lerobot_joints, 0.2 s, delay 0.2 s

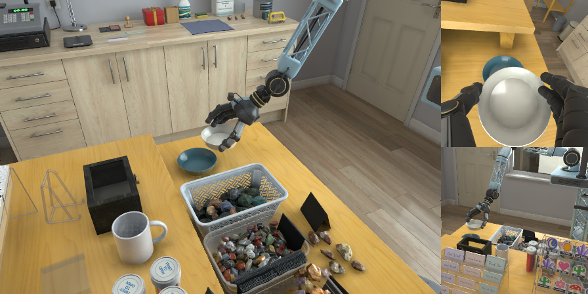R joints -9 75 27 95 134 19 -115, 681 509 126, 22 69 -69, 97 -18 13, 113, tips 0 -76 175, 30 60 178, 0 60 178, -30 86 176. Torso joints 764. Camera -246 899 767, 75 -32 -57, -39 -92 0
{"j1.pos": -8.7, "j2.pos": 75.1, "j3.pos": 27.2, "j4.pos": 95.1, "j5.pos": 134.1, "j6.pos": 18.6, "j7.pos": -115.0, "grip.pos": 74, "thumb_x.pos": 0.0, "thumb_y.pos": -75.5, "thumb_z.pos": 175.3, "index_x.pos": 30.3, "index_y.pos": 60.3, "index_z.pos": 178.4, "middle_x.pos": 0.0, "middle_y.pos": 60.3, "middle_z.pos": 178.4, "ring_x.pos": -30.3, "ring_y.pos": 85.7, "ring_z.pos": 175.8, "t1.pos": 763.6}

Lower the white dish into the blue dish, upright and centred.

{"j1.pos": -19.0, "j2.pos": 75.6, "j3.pos": 24.4, "j4.pos": 89.6, "j5.pos": 142.4, "j6.pos": 18.5, "j7.pos": -113.6, "grip.pos": 64, "thumb_x.pos": 0.0, "thumb_y.pos": -58.8, "thumb_z.pos": 177.2, "index_x.pos": 30.3, "index_y.pos": 57.3, "index_z.pos": 178.7, "middle_x.pos": 0.0, "middle_y.pos": 57.3, "middle_z.pos": 178.7, "ring_x.pos": -30.3, "ring_y.pos": 64.4, "ring_z.pos": 180.0, "t1.pos": 763.4}
